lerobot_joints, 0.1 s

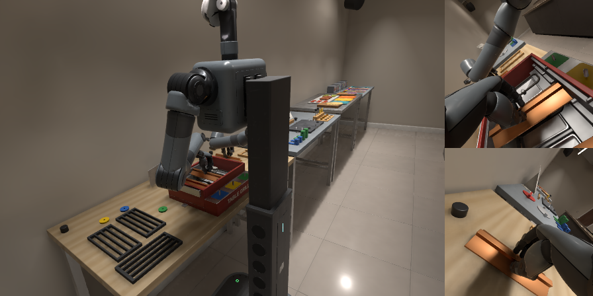R joints 0 13 3 73 -31 -75 98, 433 -504 28, -1 -9 -100, -3 -100 9, 17, tips 17 30 124, 25 63 125, 6 64 125, -13 40 66. L joints 4 22 -61 116 32 -61 -29, 288 -97 114, 0 -7 -100, 2 100 -7, 10, tips 16 -35 124, 25 -62 125, 6 -62 124, -14 -43 56. Torso joints 875. Base. Camera -481 817 656, 55 -76 -33, -82 -57 -6
{"right_j1.pos": -0.3, "right_j2.pos": 13.1, "right_j3.pos": 3.0, "right_j4.pos": 72.6, "right_j5.pos": -30.5, "right_j6.pos": -74.5, "right_j7.pos": 97.6, "right_grip.pos": 18, "right_thumb_x.pos": 17.1, "right_thumb_y.pos": 29.9, "right_thumb_z.pos": 123.9, "right_index_x.pos": 25.0, "right_index_y.pos": 63.4, "right_index_z.pos": 125.1, "right_middle_x.pos": 5.6, "right_middle_y.pos": 64.2, "right_middle_z.pos": 124.5, "right_ring_x.pos": -13.1, "right_ring_y.pos": 40.0, "right_ring_z.pos": 66.5, "left_j1.pos": 3.9, "left_j2.pos": 22.2, "left_j3.pos": -61.3, "left_j4.pos": 116.2, "left_j5.pos": 32.1, "left_j6.pos": -61.2, "left_j7.pos": -28.6, "left_grip.pos": 11, "left_thumb_x.pos": 16.4, "left_thumb_y.pos": -35.1, "left_thumb_z.pos": 124.0, "left_index_x.pos": 24.8, "left_index_y.pos": -61.7, "left_index_z.pos": 125.0, "left_middle_x.pos": 5.6, "left_middle_y.pos": -62.2, "left_middle_z.pos": 123.8, "left_ring_x.pos": -13.6, "left_ring_y.pos": -42.9, "left_ring_z.pos": 56.4, "t1.pos": 874.5, "forward.pos": 0.0, "left.pos": 0.0, "turn_left.pos": 0.0}

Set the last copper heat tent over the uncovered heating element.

{"right_j1.pos": 0.1, "right_j2.pos": 13.2, "right_j3.pos": 2.9, "right_j4.pos": 71.3, "right_j5.pos": -30.5, "right_j6.pos": -73.7, "right_j7.pos": 98.2, "right_grip.pos": 9, "right_thumb_x.pos": 16.9, "right_thumb_y.pos": 34.5, "right_thumb_z.pos": 123.9, "right_index_x.pos": 24.0, "right_index_y.pos": 56.5, "right_index_z.pos": 125.1, "right_middle_x.pos": 5.6, "right_middle_y.pos": 59.3, "right_middle_z.pos": 124.5, "right_ring_x.pos": -13.3, "right_ring_y.pos": 40.1, "right_ring_z.pos": 65.7, "left_j1.pos": 2.8, "left_j2.pos": 23.6, "left_j3.pos": -58.4, "left_j4.pos": 121.9, "left_j5.pos": 31.7, "left_j6.pos": -65.2, "left_j7.pos": -26.1, "left_grip.pos": 30, "left_thumb_x.pos": 16.4, "left_thumb_y.pos": -22.6, "left_thumb_z.pos": 123.5, "left_index_x.pos": 25.8, "left_index_y.pos": -71.2, "left_index_z.pos": 124.5, "left_middle_x.pos": 5.6, "left_middle_y.pos": -73.3, "left_middle_z.pos": 124.3, "left_ring_x.pos": -13.6, "left_ring_y.pos": -41.5, "left_ring_z.pos": 60.4, "t1.pos": 874.8, "forward.pos": 0.0, "left.pos": 0.0, "turn_left.pos": 0.0}
